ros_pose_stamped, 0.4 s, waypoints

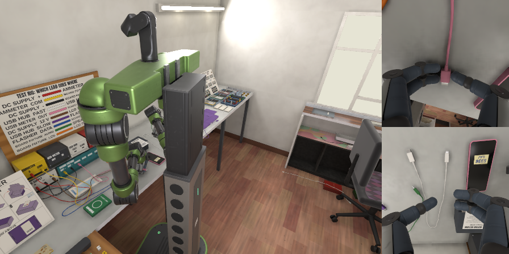R 258 -449 928, 0 0 -100, 18 98 0, 28, tips 0 -23 129, 12 22 130, -12 22 130. L 262 -198 797, -3 3 -100, 8 -100 -3, 18, tips 0 18 125, 12 -17 128, -12 -17 129. Base. Camera -372 690 1757, 28 -82 -50, -94 -33 2
right_pose: {position: {x: 0.2581, y: -0.4488, z: 0.9282}, orientation: {x: 0.089, y: 0.996, z: 0.001, w: 0.001}}
right_gripper: {position: 0.0279}
right_thumb: {thumb_x: 0.0000, thumb_y: -0.0228, thumb_z: 0.1293}
right_index: {index_x: 0.0115, index_y: 0.0222, index_z: 0.1304}
right_middle: {middle_x: -0.0115, middle_y: 0.0222, middle_z: 0.1303}
left_pose: {position: {x: 0.2618, y: -0.1984, z: 0.7969}, orientation: {x: -0.999, y: -0.042, z: 0.013, w: 0.017}}
left_gripper: {position: 0.0177}
left_thumb: {thumb_x: 0.0000, thumb_y: 0.0180, thumb_z: 0.1250}
left_index: {index_x: 0.0115, index_y: -0.0170, index_z: 0.1285}
left_middle: {middle_x: -0.0115, middle_y: -0.0166, middle_z: 0.1290}
base: {forward: 0.0000, left: 0.0000, turn_left: 0.000}

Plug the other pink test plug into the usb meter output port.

right_pose: {position: {x: 0.2582, y: -0.4490, z: 0.9280}, orientation: {x: 0.089, y: 0.996, z: 0.001, w: 0.001}}
right_gripper: {position: 0.0283}
right_index: {index_x: 0.0115, index_y: 0.0226, index_z: 0.1304}
right_middle: {middle_x: -0.0115, middle_y: 0.0223, middle_z: 0.1304}
left_pose: {position: {x: 0.2608, y: -0.1974, z: 0.7989}, orientation: {x: -0.999, y: -0.042, z: 0.015, w: 0.019}}
left_gripper: {position: 0.0269}
left_thumb: {thumb_x: 0.0000, thumb_y: 0.0238, thumb_z: 0.1285}
left_index: {index_x: 0.0115, index_y: -0.0190, index_z: 0.1304}
left_middle: {middle_x: -0.0115, middle_y: -0.0197, middle_z: 0.1308}
base: {forward: 0.0002, left: -0.0001, turn_left: 0.000}
